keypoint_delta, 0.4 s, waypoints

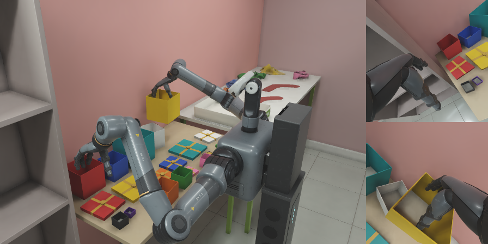R -116 665 1795, 3 100 -1, -94 3 35, 96, tips 11 -9 123, 28 97 125, 6 113 124, -19 114 118. L -300 623 967, 0 100 0, 84 0 -54, 96, tips 17 13 122, 29 -106 123, 6 -107 125, -18 -107 121. Base. Camera 1698, 0 42 91, 100 -1 0

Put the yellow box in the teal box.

R453474417497501495500500502t503476489i500501500m500511495r499511494 L500500500 B500500500
